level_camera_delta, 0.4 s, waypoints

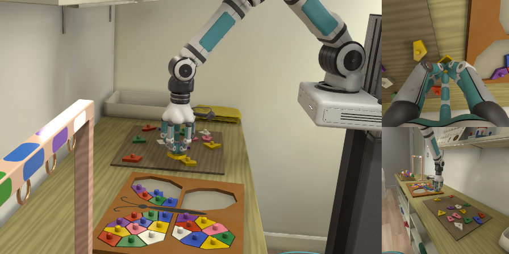R -10 468 1336, 0 100 0, -91 0 -41, 8, tips 0 -12 145, 12 -4 147, 7 10 146, -7 9 146, -11 -4 146. Base. Camera 1313, 2 28 96, 100 -7 0

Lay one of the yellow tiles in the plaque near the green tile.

R496503352500548501492t500510494i482506489m489485489r510486489l518506488 B500500500
